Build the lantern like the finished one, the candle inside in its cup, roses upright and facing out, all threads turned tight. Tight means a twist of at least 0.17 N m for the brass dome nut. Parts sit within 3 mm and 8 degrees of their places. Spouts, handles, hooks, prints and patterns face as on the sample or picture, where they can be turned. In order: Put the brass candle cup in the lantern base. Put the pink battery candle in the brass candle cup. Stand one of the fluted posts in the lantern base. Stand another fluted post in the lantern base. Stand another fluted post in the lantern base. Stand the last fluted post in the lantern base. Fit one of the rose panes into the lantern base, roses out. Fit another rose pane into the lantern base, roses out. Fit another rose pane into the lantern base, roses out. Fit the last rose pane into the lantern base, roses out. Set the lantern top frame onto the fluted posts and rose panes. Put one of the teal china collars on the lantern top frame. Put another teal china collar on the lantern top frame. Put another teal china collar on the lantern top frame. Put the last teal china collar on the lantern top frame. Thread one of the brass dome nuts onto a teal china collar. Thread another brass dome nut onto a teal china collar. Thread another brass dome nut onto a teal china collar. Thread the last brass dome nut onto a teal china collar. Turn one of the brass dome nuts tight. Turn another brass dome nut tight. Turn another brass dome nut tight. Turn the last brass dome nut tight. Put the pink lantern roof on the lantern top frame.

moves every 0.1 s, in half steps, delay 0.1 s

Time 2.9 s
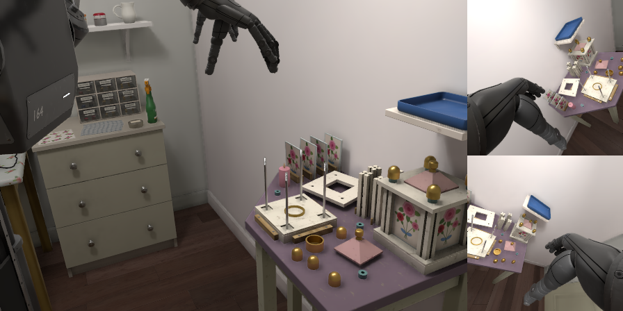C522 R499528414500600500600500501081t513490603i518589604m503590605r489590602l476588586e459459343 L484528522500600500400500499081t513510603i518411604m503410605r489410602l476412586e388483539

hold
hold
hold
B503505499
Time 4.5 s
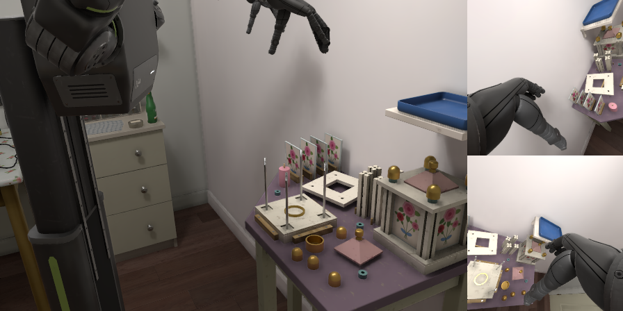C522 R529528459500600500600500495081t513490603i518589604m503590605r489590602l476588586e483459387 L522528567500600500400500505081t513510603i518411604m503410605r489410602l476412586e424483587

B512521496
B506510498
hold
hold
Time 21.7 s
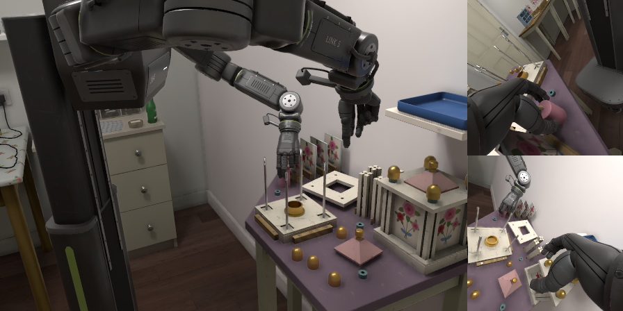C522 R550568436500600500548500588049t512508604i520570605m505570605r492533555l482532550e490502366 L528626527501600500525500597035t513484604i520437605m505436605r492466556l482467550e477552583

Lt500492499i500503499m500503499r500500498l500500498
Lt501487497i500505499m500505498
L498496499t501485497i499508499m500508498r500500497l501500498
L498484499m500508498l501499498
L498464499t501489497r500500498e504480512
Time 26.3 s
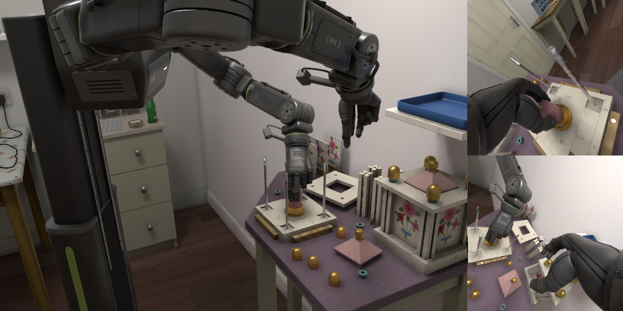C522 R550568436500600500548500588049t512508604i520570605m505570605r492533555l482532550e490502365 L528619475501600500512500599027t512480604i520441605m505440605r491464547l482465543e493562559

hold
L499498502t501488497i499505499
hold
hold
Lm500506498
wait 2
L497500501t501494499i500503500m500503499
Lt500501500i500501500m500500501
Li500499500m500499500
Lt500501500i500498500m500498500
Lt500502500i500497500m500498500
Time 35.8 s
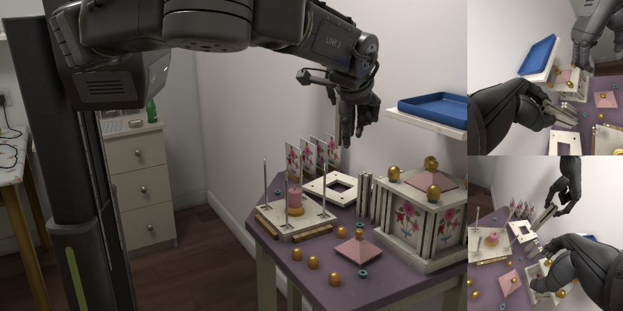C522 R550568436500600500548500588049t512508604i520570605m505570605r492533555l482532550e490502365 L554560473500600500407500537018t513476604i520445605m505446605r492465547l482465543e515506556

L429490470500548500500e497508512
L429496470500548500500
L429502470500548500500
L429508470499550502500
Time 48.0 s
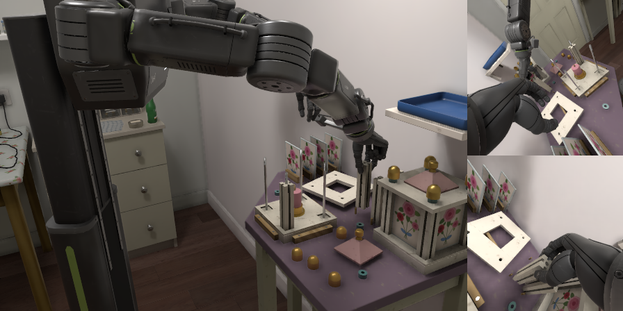C522 R571602478500600500576500565018t513524604i520555605m505555605r492533551l482533546e513523410 L544584525500600500464500593033t513484604i520438605m505439605r491466556l482467550e484514592

R429376525500516500500e499422473 Le503500499
R421380529500518500500e497424483
R414384532500520500500r500501498l500501498
R408392535500522500500 L497498498
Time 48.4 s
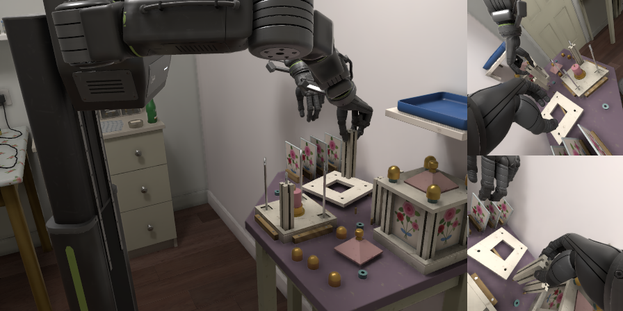C522 R561582482500600500581500559018t513524604i520555605m505555605r492533549l482534544e513510404 L544583525500600500464500593033t513484604i520438605m505439605r491466556l482467550e484514592

R395408539499524502500
R389428542499526502500e499452531
R401458538499522502500r499501499e502470537
R421486529500518500500e504484538
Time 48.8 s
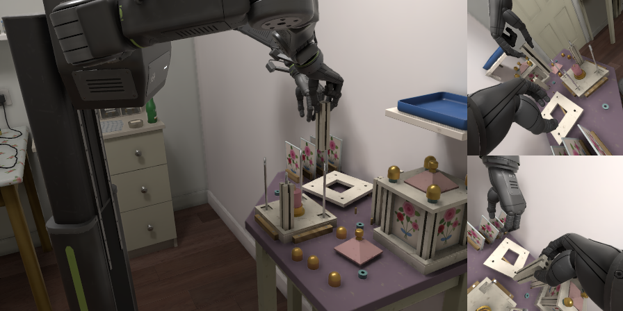C522 R545566489500600500588500547018t513524604i520555605m505555605r492534548l482535543e512500406 L544584525500600500464500593033t513484604i520438605m505439605r491466556l482467550e484514592

R450508518
R474516507
R490514501
hold
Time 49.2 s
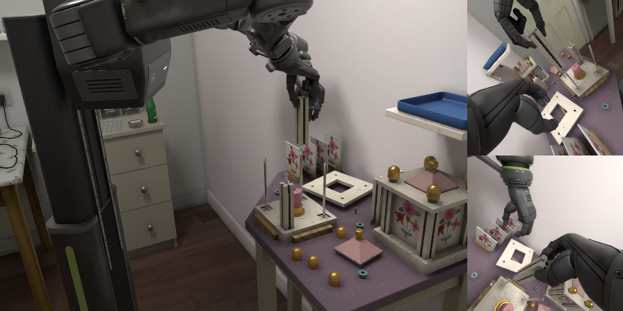C522 R535566493501600500592499540018t513524604i520555605m505555605r491535547l482535543e513498411 L544583525500600500464500593033t513484604i520438605m505439605r491466556l482467550e484514592

hold
hold
hold
R497500498
R497504498502498501500t501523491m500490496r500501500
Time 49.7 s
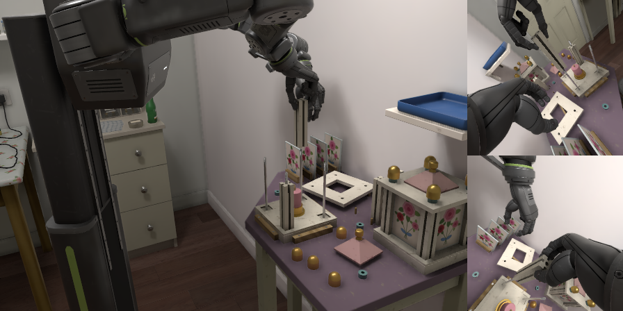C522 R535567493500600500592500540018t513524604i520555605m505555605r491535547l482535543e513499411 L544583525500600500464500593033t513484604i520438605m505439605r491466556l482467550e484514592

R498508496503496499500
R498510496
R497510498
R497510498
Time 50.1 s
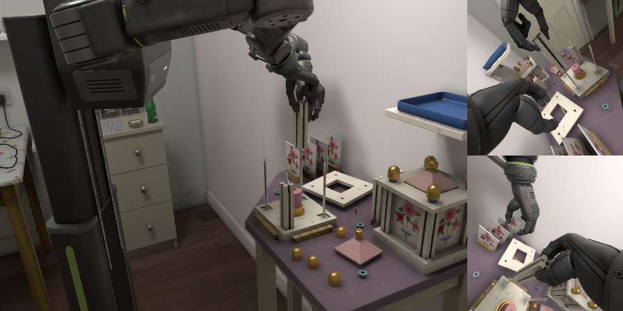C522 R535568493500600501591499542018t512525604i520555605m505555605r491536547l482535543e513500410 L544583525500600500464500593033t513484604i520438605m505439605r491466556l482467550e484514592

R498510499
R498508499
R497506498
hold
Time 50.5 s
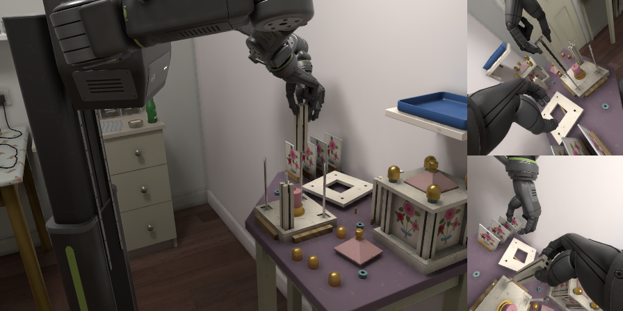C522 R535570493500600501591499542018t512525604i520555605m505555605r491536547l482535543e513501410 L544583525500600500464500593033t513484604i520438605m505439605r491466556l482467550e484514592

hold
hold
R498512499
R498530499
R498556499
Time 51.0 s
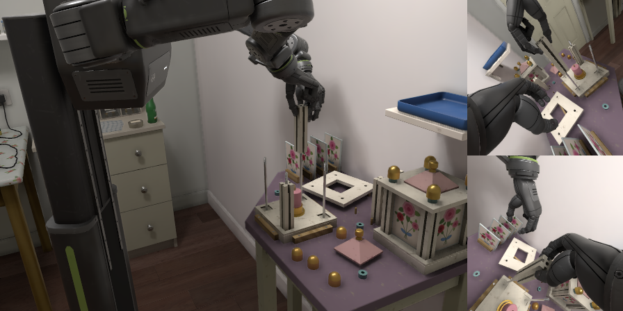C522 R535571493501600501591499542018t512525604i520555605m505555605r491536547l482535543e514502410 L544583525500600500464500593033t513484604i520438605m505439605r491466556l482467550e484514592

R497578498e505548511
R497592498e506558513
R497598498e502564518
R498600496e499574509
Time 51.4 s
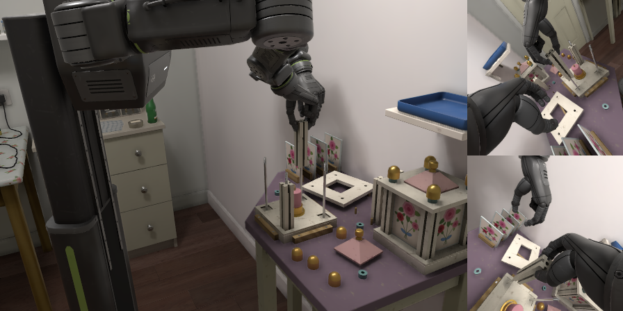C522 R535582493500600501591499542018t512525604i520555605m505555605r491536547l482535543e514509412 L544584525500600500464500593033t513484604i520438605m505439605r491466556l482467550e484514592

R498598496e493590503
R497588498e490586501
R497570498t503522491m499489495
R497550498
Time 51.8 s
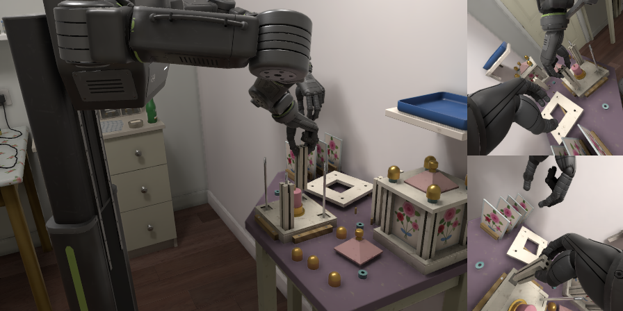C522 R535599493500600501591499542018t512525604i520555605m505555605r491536547l482535543e514523413 L544583525500600500464500593033t513484604i520438605m505439605r491466556l482467550e484514592

R497532498
R497516498
hold
hold
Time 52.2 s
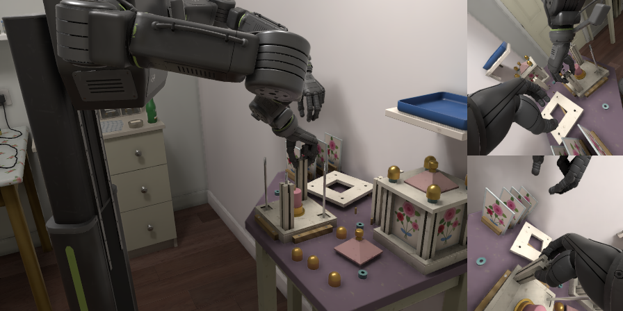C522 R535606493500600501591499542018t513524604i520555605m504555605r491536547l482535543e513529414 L544583525500600500464500593033t513484604i520438605m505439605r491466556l482467550e484514592

R497500498500498500500
hold
hold
hold
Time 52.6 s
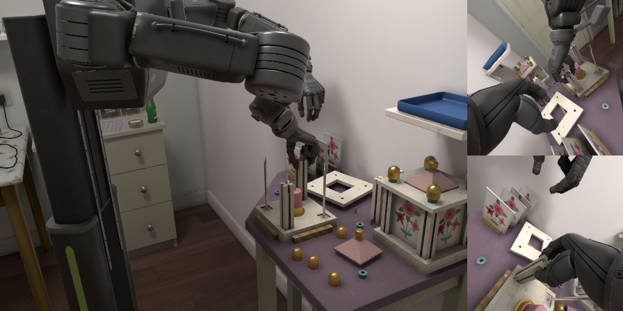C522 R535606493501600501591499542018t513524604i520555605m504555605r491536547l482535543e513529414 L544583525500600500464500593033t513484604i520438605m505439605r491466556l482467550e484514592

Rt501512497i499494498m500495498
Rt499500500i500499500m500499500
Rt500499500i500501500m500501500
Rt500499500i500502500m500502500
Rt500499500i500502500m500502500
Rt500498500i500503500m500503500
Rt500494500i500505500m500505500r500500501l500499503
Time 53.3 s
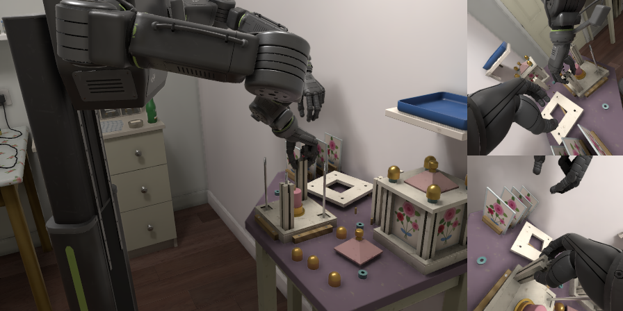C522 R535606493500600501591499542023t512522604i520557605m504557605r491536547l482535543e513529414 L544584525500600500464500593033t513484604i520438605m505439605r491466556l482467550e484514592

Rt500495500i500504500r500498505
Rm501502500r500499504l500499505
hold
R498490499r500500502
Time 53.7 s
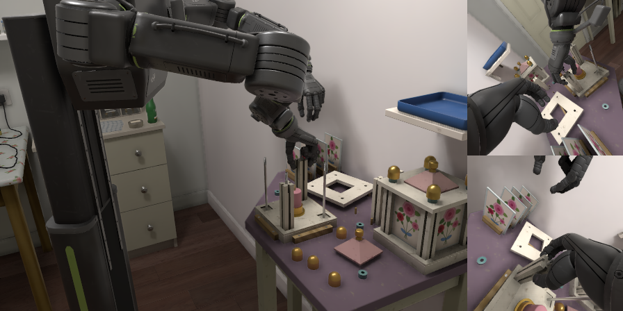C522 R535606493500600501591499542032t512517604i520562605m505562605r491534551l482534546e513529414 L544583525500600500464500593033t513484604i520438605m505439605r491466556l482467550e484514592

R498478499l500500501
R506456494r500500502l500500501
R522432485497498498500e508448488
R546432473492496497500r500500502l501500501e508436484
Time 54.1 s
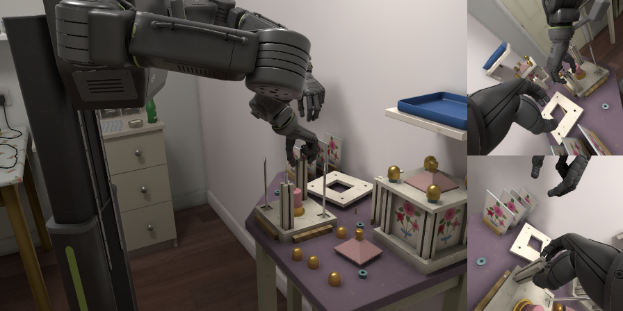C522 R535603493500600501590499543033t512517604i520562605m505562605r491534553l481534548e513527413 L544583525500600500464500593033t513484604i520438605m505439605r491466556l482467550e484514592

R576454457487494494500e505442484
R598482445484492492500t501498500i500502500m500502500
R610502438482490491500l500499501e499492487
R614512436482490491500t500499500r500499501e498514492
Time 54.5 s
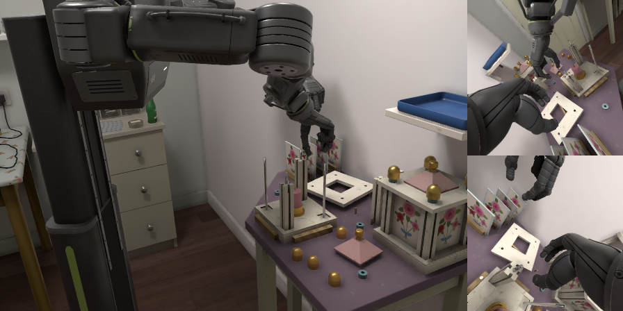C522 R546595487503600495589500545033t512516604i520562605m505562605r491534555l482534549e514518410 L544583525500600500464500593033t513484604i520438605m505439605r491466556l482467550e484514592

R614518436481492490500
R611518436482492488500
R607518439483492489500
R588520450487492491500e499528516
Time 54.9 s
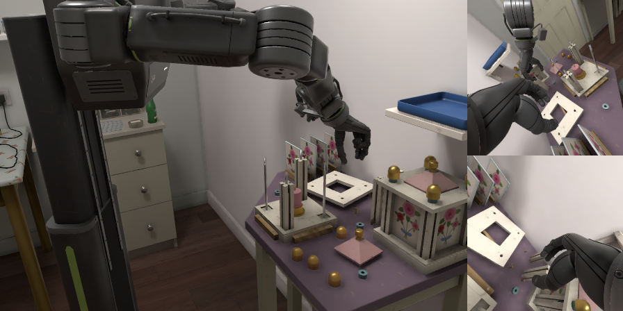C522 R566598476509598484587500550036t512515604i520564605m505563605r492533556l482533550e514520410 L544583525500600500464500593033t513484604i520438605m505439605r491466556l482467550e484514592

R559524465490494493500e497534515
R532522480e497532512
R511516490
hold
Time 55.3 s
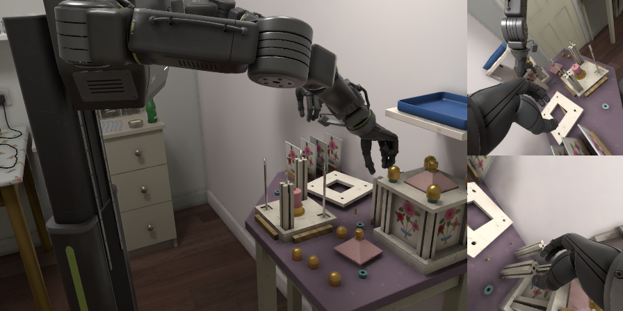C522 R578601470513597478585501553036t512515604i520564605m505563605r492533556l482533550e513524412 L544583525500600500464500593033t513484604i520438605m505439605r491466556l482467550e484514592

hold
hold
hold
R497508498
R497520498
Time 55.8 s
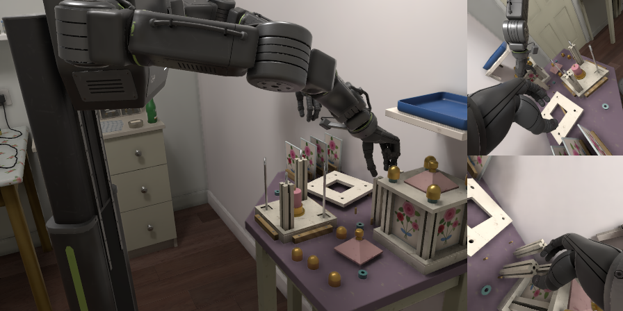C522 R579602469513597478585500553036t512515604i520564605m505563605r492533556l482533550e513525412 L544583525500600500464500593033t513484604i520438605m505439605r491466556l482467550e484514592

R497532498
R497540498499500497500
R498540499
R498532499
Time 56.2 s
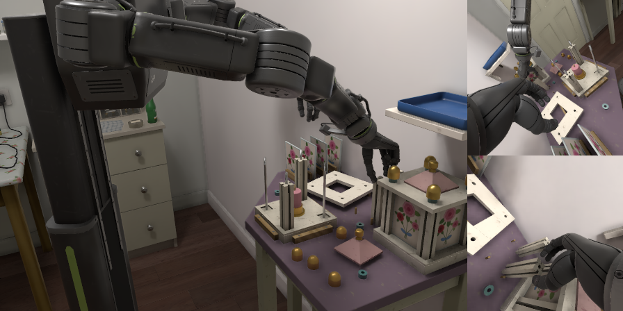C522 R579607469514597478585500553036t512515604i520564605m505563605r492533556l482533550e513528413 L544583525500600500464500593033t513484604i520438605m505439605r491466556l482467550e484514592

hold
R497508498
hold
Rt500503500i500497500m500497500
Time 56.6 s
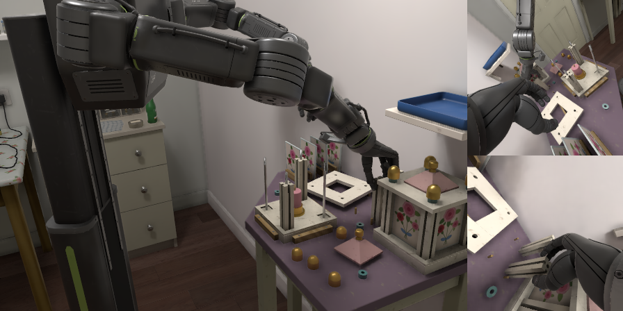C522 R579611469514596478585500553036t512515604i520564605m505563605r492533556l482533550e512531414 L544583525500600500464500593033t513484604i520438605m505439605r491466556l482467550e484514592

Rt500508500i500491500m500492500
Rt500505500i500495500m500496500
Rt501507499i500497499m500497499r500500499l501500499
Rt500500501i500497500m500498500r500501500l501500500
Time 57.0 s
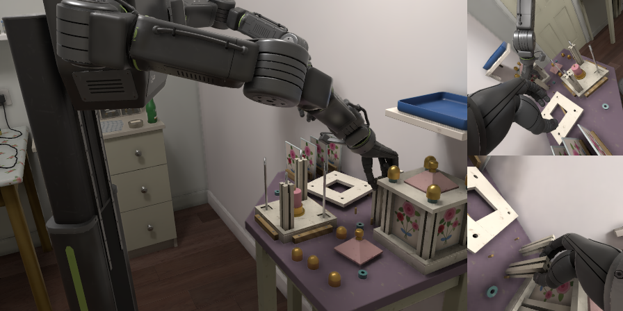C522 R579611469514596478585500553025t513521604i520558606m505558605r492533556l482533550e512532414 L544583525500600500464500593033t513484604i520438605m505439605r491466556l482467550e484514592

Rt500503500i500495500m500496500
Rt500498500i500496500
Rt500502500i500499500
Rt501512498i499496499m500497499r500500499l500500499
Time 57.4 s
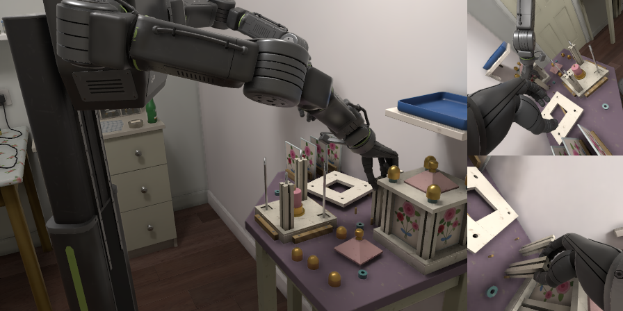C522 R579611469514596478585500553022t513521605i520555606m506555605r492534556l482533550e512532414 L544583525500600500464500593033t513484604i520438605m505439605r491466556l482467550e484514592

Rt502521494i499492498m499494498r500500497l500500498
R497496498t502525491i499489496m499491496
R497482498t502523491i499488495m499490495l501500498
R497464498t502523491i498486495m500488495r500500498l501500498
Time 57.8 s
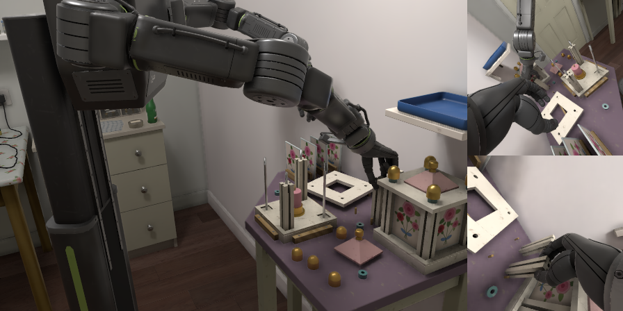C522 R579611469514596478585500553018t513524604i520555606m505555605r492534553l482533549e512532414 L544583525500600500464500593033t513484604i520438605m505439605r491466556l482467550e484514592

R497430498r500500498e508454481
R494400498502498501500i498487496r500500498l500500498e511430476
R483376501502492501500
R472366503501484503500r500500498l500500498
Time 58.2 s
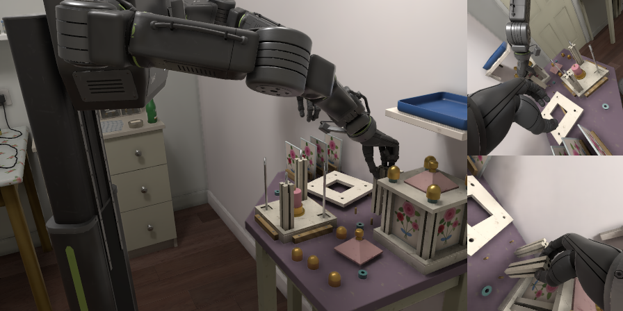C522 R579602469515596478584499554018t513524604i520554605m506555605r492534551l483533546e513525411 L544583525500600500464500593033t513484604i520438605m505439605r491466556l482467550e484514592

R452368507499474502500
R436378510499464502500
R421398511500456500500r500501498l500501499e485428447
R416418512500452500500e481436449
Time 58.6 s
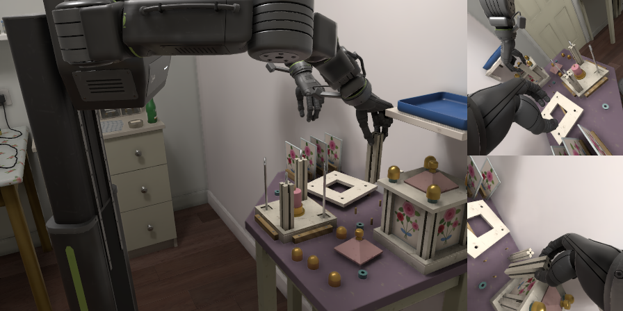C522 R573581471517596480577500564018t513524604i520554605m506555605r492534549l482533545e513511403 L544583525500600500464500593033t513484604i520438605m505439605r491466556l482467550e484514592

R413434512502450501500e481448456
R412444514501450503500e480456461
R412452514501450503500e480458465
R412458514499450502500
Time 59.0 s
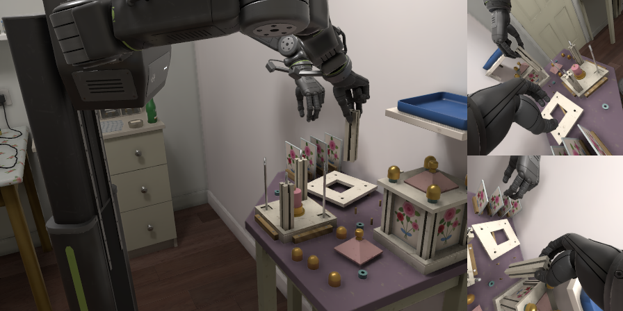C522 R559569473522596485557500582018t513524604i520554605m506555605r492535548l482534544e509501394 L544583525500600500464500593033t513484604i520438605m505439605r491466556l482467550e484514592

R413464512500450500500
R412470514500448500500t503523492r500501499l500501499
R413478512502448501500
R412484514501450503500
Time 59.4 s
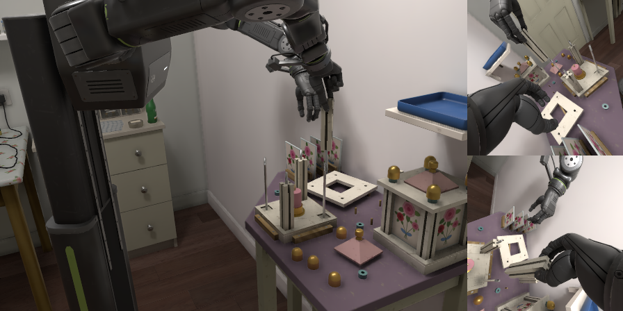C522 R545562476525596492531500595018t513524604i520554605m506555605r492535548l482534544e506496390 L544583525500600500464500593033t513484604i520438605m505439605r491466556l482467550e484514592

R413490512501450503500
R414494515501450503500e496494492
R414500515500448500500e498498496
R414504515500448500500
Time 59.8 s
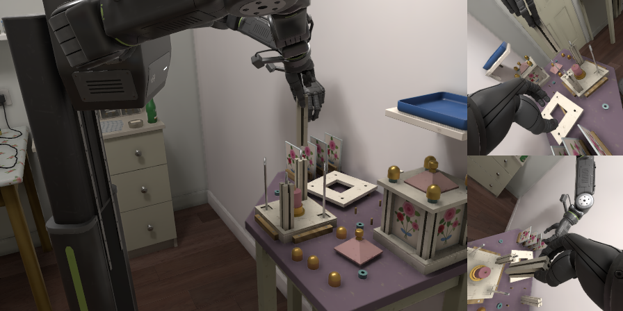C522 R531560479526597499503500600018t513524604i520554605m506554605r492536547l482535543e505494387 L544583525500600500464500593033t513484604i520438605m505439605r491466556l482467550e484514592

R413506512502450501500
R416508512502452501500
R429518511501460503500
R447526508499468502500
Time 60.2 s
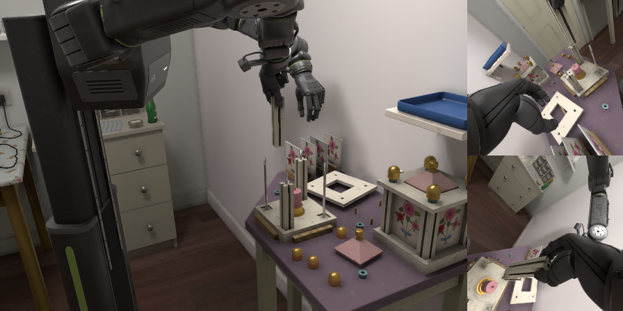C522 R518561481525596507474500597018t513524604i520554605m506554605r492536547l482535543e505495386 L544583525500600500464500593033t513484604i520438605m505439605r491466556l482467550e484514592

R466530504
R483526501500490500500
hold
R497508498
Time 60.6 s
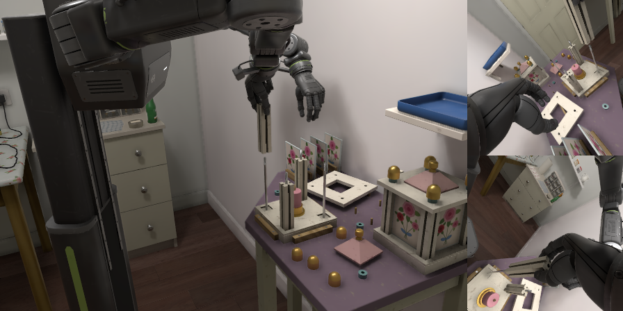C522 R511566483524597510461500592018t513524604i520554605m506554605r492536547l482535543e506499388 L544583525500600500464500593033t513484604i520438605m505439605r491466556l482467550e484514592

R497502498
hold
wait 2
R497502498
R497506498503502499500
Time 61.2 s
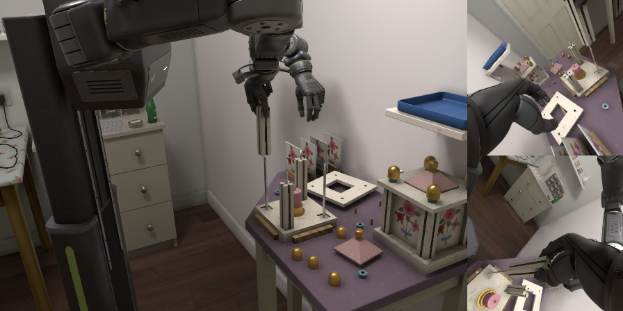C522 R511567483524597510460500592018t513524604i520554605m506554605r492536547l482535543e506500388 L544583525500600500464500593033t513484604i520438605m505439605r491466556l482467550e484514592

R497508498e501502503
R498510496
R498512499
R498512499
